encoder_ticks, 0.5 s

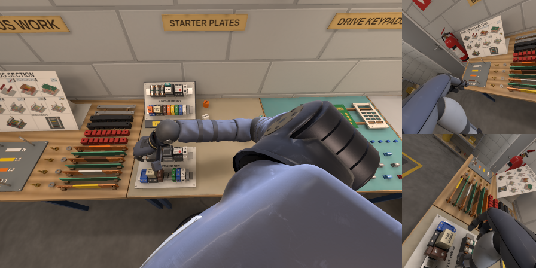R joints 20 36 -48 119 31 -66 15, 426 -79 132, 0 1 -100, 75 67 0, 32, tips 14 15 124, 14 79 125, 7 44 67, -10 42 58, -22 41 53. L joints 43 60 -11 118 62 -101 30, 494 359 431, 0 0 -100, -100 0 0, 96, tips 15 12 123, 21 -106 124, 4 -106 125, -13 -107 122, -28 -104 102. Torso joints 910. Base. Head -44 57. Camera 100 -47 728, 39 -37 -84, -69 -72 0
2272,2458,1507,3405,2397,1295,2221,32,14,15,124,14,79,125,7,44,67,-10,42,58,-22,41,53,2540,2731,1928,3387,2753,901,2385,96,15,12,123,21,-106,124,4,-106,125,-13,-107,122,-28,-104,102,910,0,0,2048,1547,2702

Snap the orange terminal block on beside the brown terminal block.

2265,2521,1595,3286,2439,1379,2230,41,15,9,124,15,86,126,7,44,73,-10,41,64,-22,40,58,2540,2731,1928,3387,2753,902,2384,96,15,12,123,21,-106,124,4,-106,125,-13,-107,122,-28,-104,102,910,0,0,2048,1548,2702
